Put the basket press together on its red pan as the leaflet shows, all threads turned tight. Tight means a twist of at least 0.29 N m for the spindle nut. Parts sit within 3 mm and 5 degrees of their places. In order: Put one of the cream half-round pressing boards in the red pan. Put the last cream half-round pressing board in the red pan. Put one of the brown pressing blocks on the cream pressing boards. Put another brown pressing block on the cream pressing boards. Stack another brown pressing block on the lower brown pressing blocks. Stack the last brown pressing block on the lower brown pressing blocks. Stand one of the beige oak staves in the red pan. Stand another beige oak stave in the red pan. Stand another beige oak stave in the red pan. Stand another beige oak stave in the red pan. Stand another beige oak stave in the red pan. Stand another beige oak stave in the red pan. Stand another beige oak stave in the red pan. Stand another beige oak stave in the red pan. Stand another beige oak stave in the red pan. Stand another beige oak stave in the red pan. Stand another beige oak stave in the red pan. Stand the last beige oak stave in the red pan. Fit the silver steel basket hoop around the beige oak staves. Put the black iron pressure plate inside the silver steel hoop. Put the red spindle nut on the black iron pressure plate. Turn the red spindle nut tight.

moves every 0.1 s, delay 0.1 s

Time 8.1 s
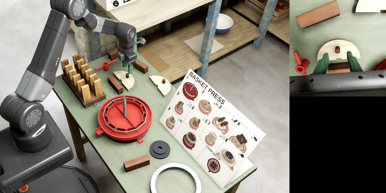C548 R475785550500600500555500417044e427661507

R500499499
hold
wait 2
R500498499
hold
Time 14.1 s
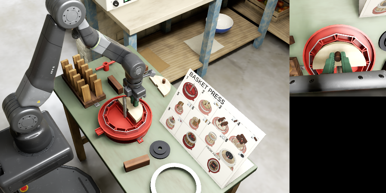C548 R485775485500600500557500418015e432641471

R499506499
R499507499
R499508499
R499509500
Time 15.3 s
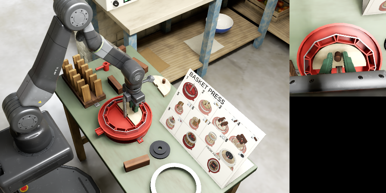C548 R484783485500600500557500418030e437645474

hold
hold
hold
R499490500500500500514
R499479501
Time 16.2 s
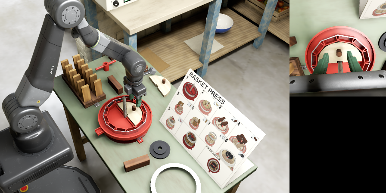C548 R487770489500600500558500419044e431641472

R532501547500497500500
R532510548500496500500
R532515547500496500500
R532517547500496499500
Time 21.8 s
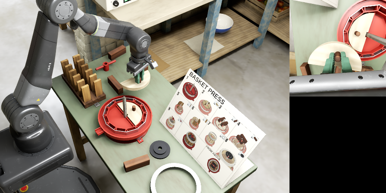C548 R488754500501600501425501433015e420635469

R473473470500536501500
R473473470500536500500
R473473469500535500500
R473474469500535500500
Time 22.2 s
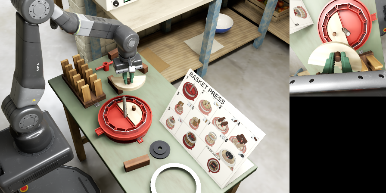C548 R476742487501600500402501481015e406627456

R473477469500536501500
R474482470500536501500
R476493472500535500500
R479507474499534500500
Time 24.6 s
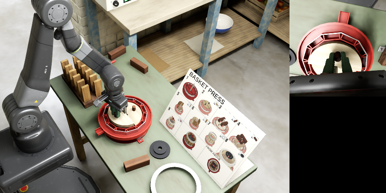C548 R465778471500600501423500564015e425636465

R499509500
R499509500
R500507500
R500506500500500500515
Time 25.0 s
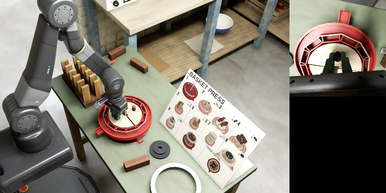C548 R465782471500600501423500564015e429638467

R499503500
hold
hold
hold
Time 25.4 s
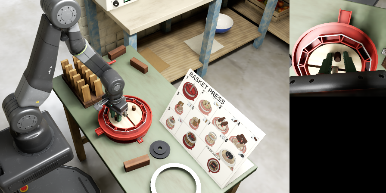C548 R465783471500600501423500564030e430639468

hold
R499491499
R499480500500499500526
R497468504500497500500
R493462511501493499500
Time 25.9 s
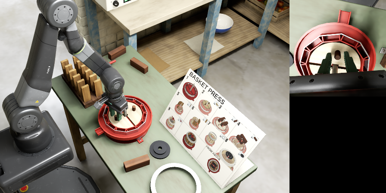C548 R465778471500600501423500563030e422635464

R485469527502484498500
R478483542503474498500
R477500551504469498500
R480513553505467499500
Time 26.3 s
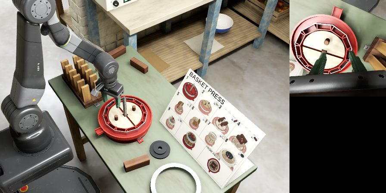C548 R458767485502600504408501539056e410631465

R488519554506466500500
R497520555506466500500
R507520554506467501500
R515519553506467502500
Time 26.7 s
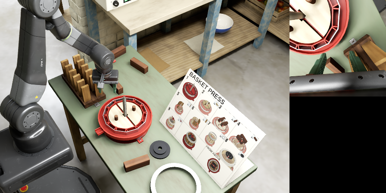C548 R454775508499599512401500489056e416637480

R519519548506470502500
R518519541505475502500
R513517528503482501500
R508513516502489500500
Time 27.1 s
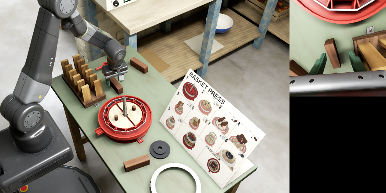C548 R462783528490598516413499450056e425648492

R503507507502495500500
hold
R500500499
hold
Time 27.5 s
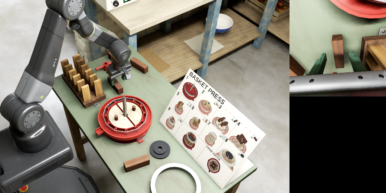C548 R463786531489598517417500444056e427650493

hold
hold
R499505498
R499511498
R499516498
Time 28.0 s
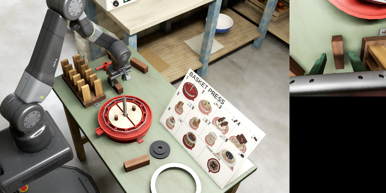C548 R463788531489598517417500444056e428651495

R499519499
R499518499
R500513499
R500506499
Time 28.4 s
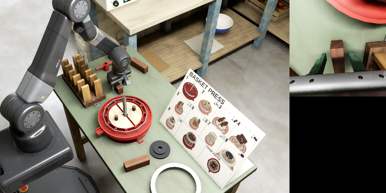C548 R463796530488598517417500444056e431656498

hold
R499499499
R499499499500500500460
R499499499500500500460
R500499499500500500460
hold
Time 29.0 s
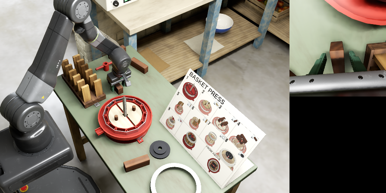C548 R463796530489598517417500444056e432656498

hold
R499500500500500500465
hold
hold
hold
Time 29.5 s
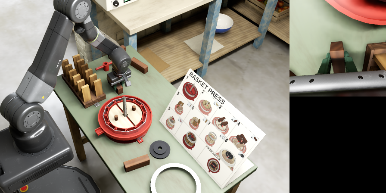C548 R463796530488598517417500444029e432656498

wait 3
R500490499500499500500
R502480498500497500500
R509474493500486500500
R516473488500474500500
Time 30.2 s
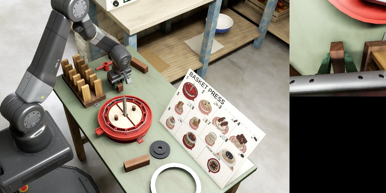C548 R464790529487598516423500436029e430653495

R520476486501468500500
R520481484500465500500
R516483482500464500500
R510483481500464500500
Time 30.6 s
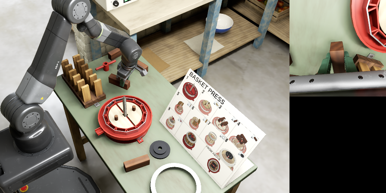C548 R473781523481598507464500407029e433651489

R502483478500465500500
R495484475500465500500
R488484473500464500500
R485484470500464500500
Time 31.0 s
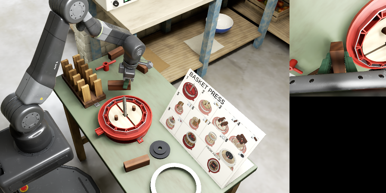C548 R472774512479598497517500402029e430646485

R488487463500466500500
R496492457500470500500
R507501458500481500500
R516508464499493500500
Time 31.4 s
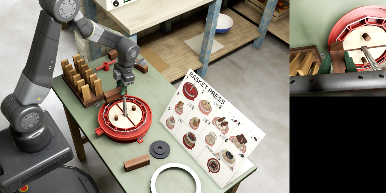C548 R470771495483598489556501417029e427641478

R515511476499498500500
R509511486
R503506493
hold
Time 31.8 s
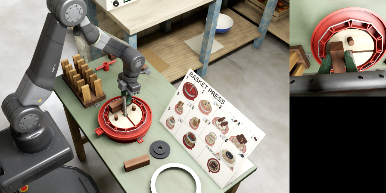C548 R475775488483598488558500418029e432644476

hold
hold
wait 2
R500502499
R500504498500501500500
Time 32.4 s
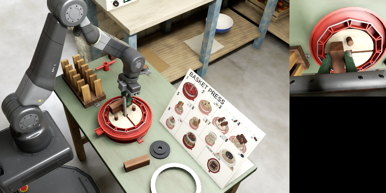C548 R475776488483598488558500418029e433644476

R500505499
R499506499
R499505500
R500504500500500500510
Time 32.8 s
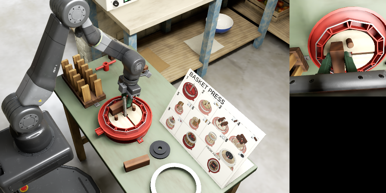C548 R475778488483598488557500418029e434645477

R500502499
R499501499
hold
hold
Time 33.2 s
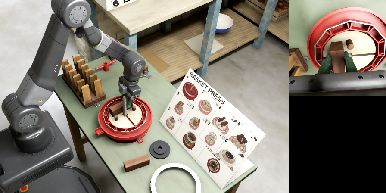C548 R475779488483598488557500418039e435646478

hold
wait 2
R499490499
R500478499
R501465498
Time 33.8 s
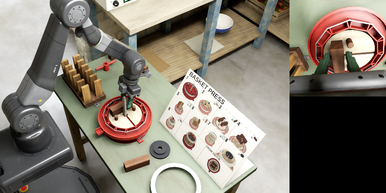C548 R475776488483598488557500418039e434645477

R502455496
R508448490500501500500
R515449481500502500517
R525464469500504500500
